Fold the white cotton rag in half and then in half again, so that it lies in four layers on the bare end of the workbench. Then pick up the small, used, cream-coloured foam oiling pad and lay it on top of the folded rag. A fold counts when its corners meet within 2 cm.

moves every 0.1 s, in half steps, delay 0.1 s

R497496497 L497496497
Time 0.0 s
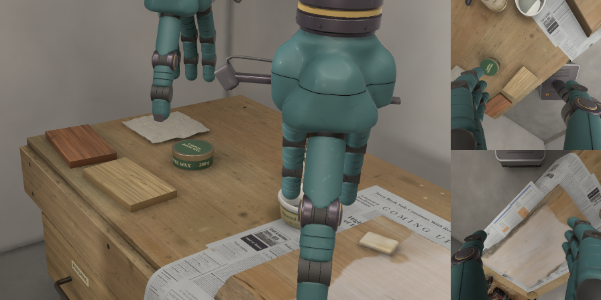C523 R534584407500600500514500599202t500381732i537616735m500616735r463616735e438447374 L481582527500600500486500401202t500620732i537383734m500383734r463383734e399420510

Li500497499r500497499
Li500483493r500483493
Li500472487r500472487
Li500463478r500463478
Li500474482r500474482
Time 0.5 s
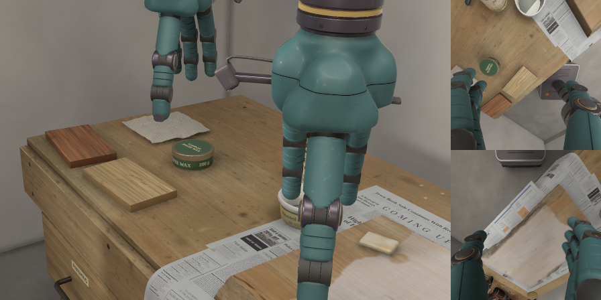C523 R534584407500600500514500599202t500381732i537616735m500616735r463616735e438447374 L481582527500600500486500401202t500620732i537361725m500383734r463361725e399420510

Li500481485r500481485
hold
Li500495496r500495496
Lt500499500m500501500
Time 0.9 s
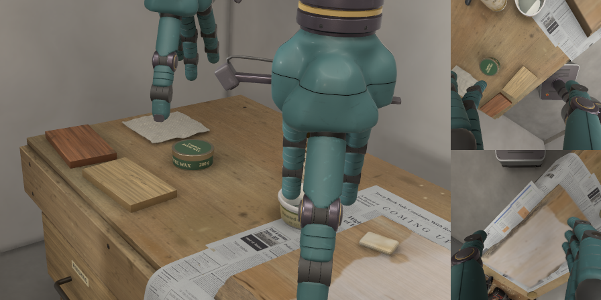C523 R534584407500600500514500599202t500381732i537616735m500616735r463616735e438447374 L481582527500600500486500401202t500620732i537336707m500383734r463336707e399420510

L494498511500494500500t500494500m500506500
L491502534500486500500t500489500m500512500
L484508564500480500500t500489500m500512500
L479512590499480499500t500491500m500511500
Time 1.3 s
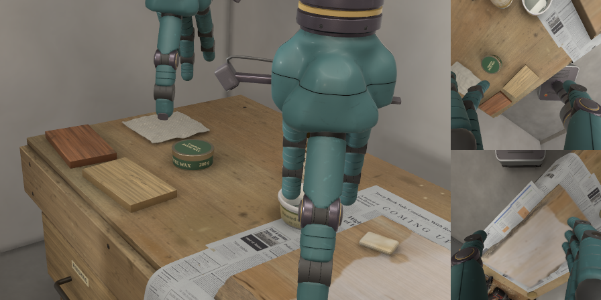C523 R534584407500600500514500599202t500381732i537616735m500616735r463616735e438447374 L480583532499600500492500400189t500611732i537336706m500393735r463336706e400420511

L476514602500480497500t500493500m500511500
L476516604501478499500t500494500m500511500
L478514603501478499500t500493499m500511499
L478514603501478499500t500493499m500511500
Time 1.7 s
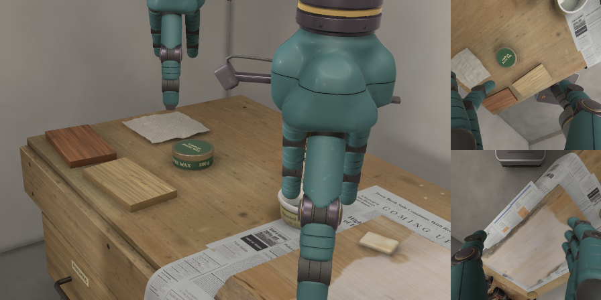C523 R534584407500600500514500599202t500381732i537616735m500616735r463616735e438447374 L476588557500600498510498401163t500601732i537336706m500409735r463336706e404425517

L475514606504478499500t500492499m500512500
L475516603504480499500t500492500m500513500
L478514603504480499500t500491500m500512500
L477514604504480499500t500491500m500512500
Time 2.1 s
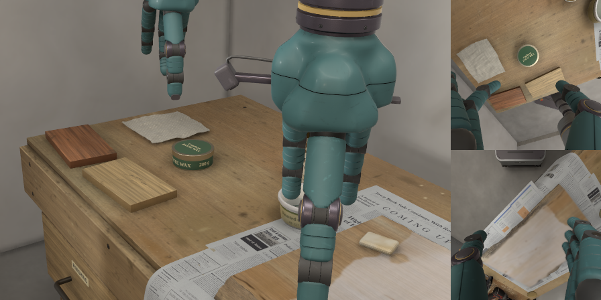C523 R534584407500600500514500599202t500381732i537616735m500616735r463616735e438447374 L471592579500600498526498403139t500592732i537336706m500425734r463336706e408431524

L476514604504478499500t500490500m500512500
L475516603504478499500t500490500m500512500
L478518603504480499500t500490500m500512500
L478520603504480499500t500489500m500512500
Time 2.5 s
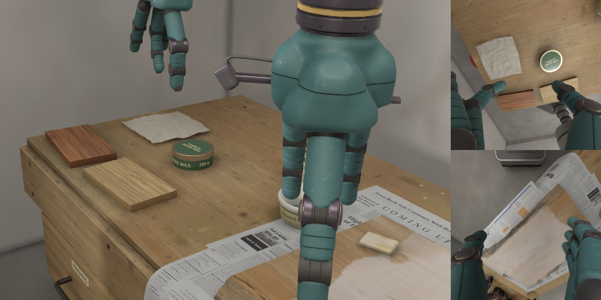C523 R534584407500600500514500599202t500381732i537616735m500616735r463616735e438447374 L467596599500600498539498408116t500582732i537336706m500437734r463336706e412437530

L477524602504480499500t500489500m500512500
L477530599504480499500t500490500m500512500
L481534586504480499500t500489500m500512500
L485538568504480499500t500488500m500512500
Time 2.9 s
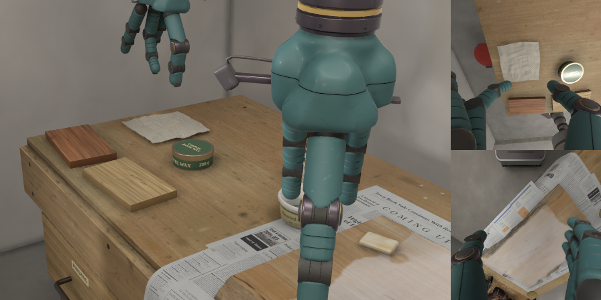C523 R534584407500600500514500599202t500381732i537616735m500616735r463616735e438447374 L463603623500600497554498416086t500568732i537336706m500454735r463336706e418453543

L490536544504486499500t500488500m500512500
L493532524506494497500t500488500m500512500
L497520508t500488500m500511500
L499506499t500488500m500505500
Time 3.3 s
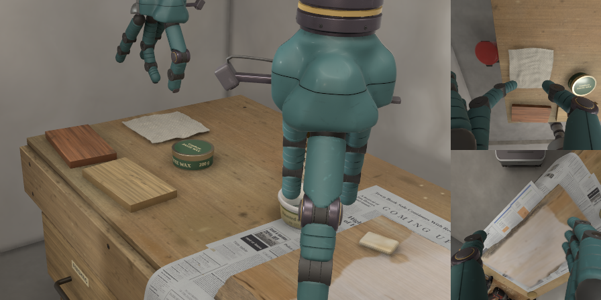C523 R534584407500600500514500599202t500381732i537616735m500616735r463616735e438447374 L461611631500600498560498420057t500554732i537336706m500469735r463336706e420460548

Lt500488500m500504500
Lt500488500
L497496497t500487500
Lt500487500
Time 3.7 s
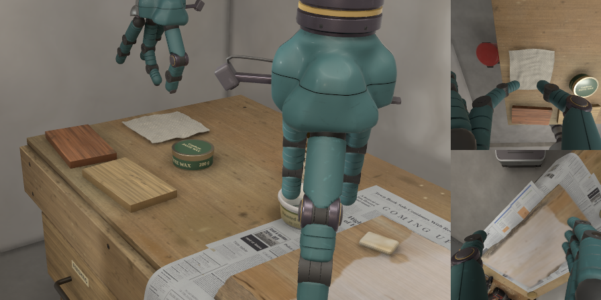C523 R534584407500600500514500599202t500381732i537616735m500616735r463616735e438447374 L461611630501600499559499420041t500542732i537336706m500472735r463336706e420460548

Lt500497499i500502501m500506498r500502501
L496492496t500498500i500501500m500499500r500501500
Lt500498500m500501500
Lt500489497i500504504m500511496r500504504
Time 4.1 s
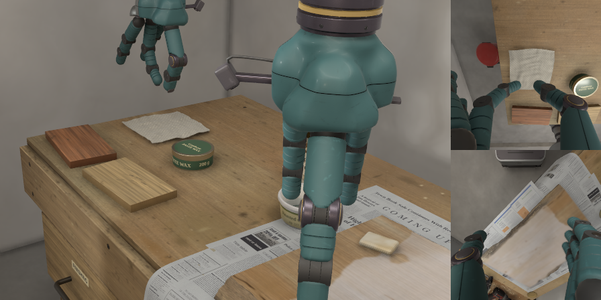C523 R534584407500600500514500599202t500381732i537616735m500616735r463616735e438447374 L461610630501600499559499420032t500534732i537337707m500474734r463337707e420459547

Lt500498500i500499499m500498500r500499499
Lt500499500i500498499r500498499
L497498500t500502501
L491506506t500501501m500497501
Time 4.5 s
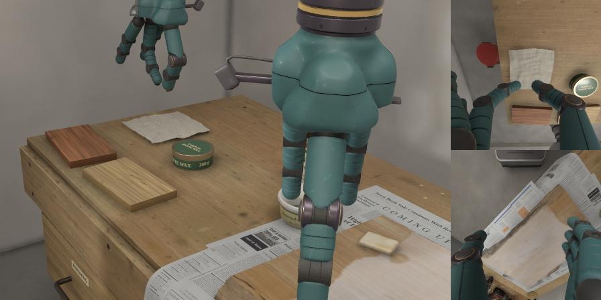C523 R534584407500600500514500599202t500381732i537616735m500616735r463616735e438447374 L461611630501600499559499419028t500530731i537335706m500474734r463335706e420459547

L486518514500502500500
L477536525e497540531
L474548531
L473556529501502499500
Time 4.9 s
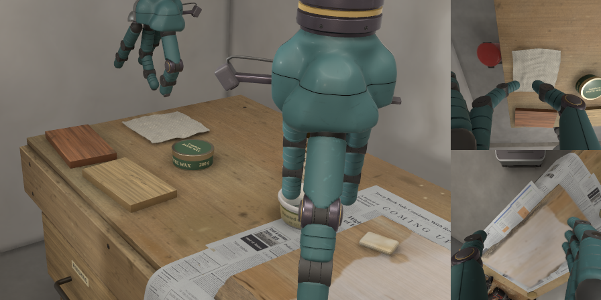C523 R534584407500600500514500599202t500381732i537616735m500616735r463616735e438447374 L458617634500600499559499419030t500531732i537335706m500472734r463335706e420463551

L479556524501502499500
L486552514501502499500
L491544506
L496532501
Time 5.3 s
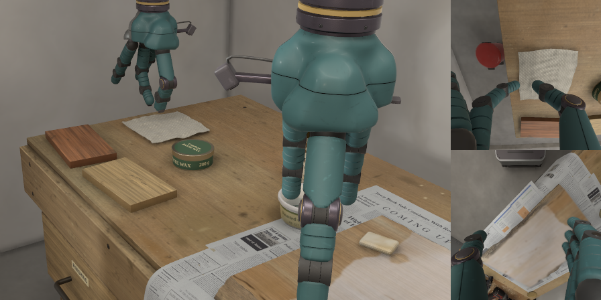C523 R534584407500600500514500599202t500381732i537616735m500616735r463616735e438447374 L455631639500600498557498418030t500531732i537335706m500472734r463335706e420475558

L497522497
L497508497
L497500497
hold
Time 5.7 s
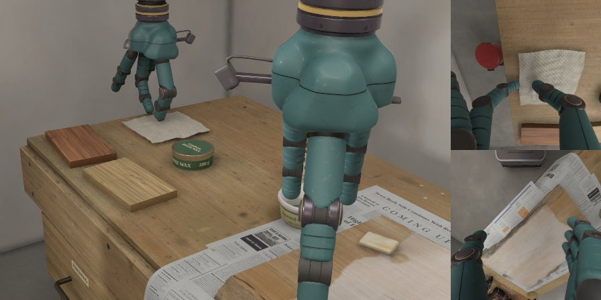C523 R534584407500600500514500599202t500381732i537616735m500616735r463616735e438447374 L454634639500600499557499418030t500531732i537335706m500472734r463335706e420477559

hold
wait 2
L499498499
L499502499
L497504497
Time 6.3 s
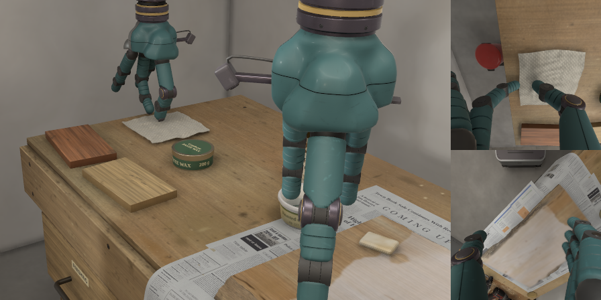C523 R534584407500600500514500599202t500381732i537616735m500616735r463616735e438447374 L455634639500600499557499418030t500531732i537335706m500472734r463335706e421477558

L497502497
L497502497
L499502499
L499504499
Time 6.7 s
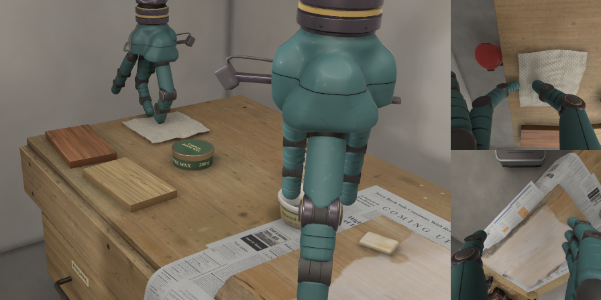C523 R534584407500600500514500599202t500381732i537616735m500616735r463616735e438447374 L455636639500600499557499418030t500531732i537335706m500472734r463335706e421478559

L499502499
hold
hold
Lt500495500m500504500
hold
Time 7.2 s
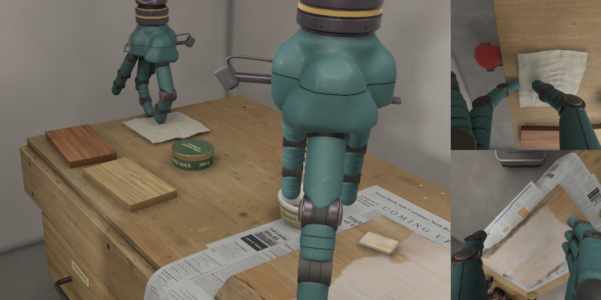C523 R534584407500600500514500599202t500381732i537616735m500616735r463616735e438447374 L455636639501600499557498418030t500530732i537335706m500472734r463335706e421479559

Lm500504500
L496502499t500496500m500504500
Lt500496500m500504500
Lt500496500m500504500
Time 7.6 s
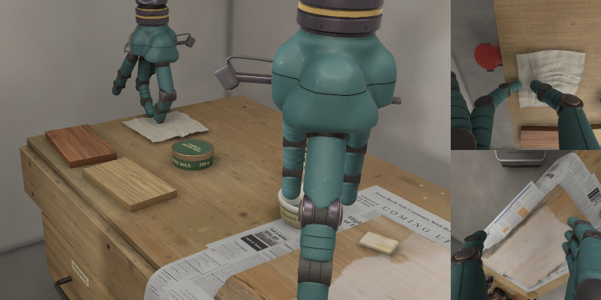C523 R534584407500600500514500599202t500381732i537616735m500616735r463616735e438447374 L455636639501600499557498418020t500525731i537335706m500477734r463335706e421479559

Lt500496500m500504500
Lt500496500m500504500
Lm500504500
Lt500497500m500504500
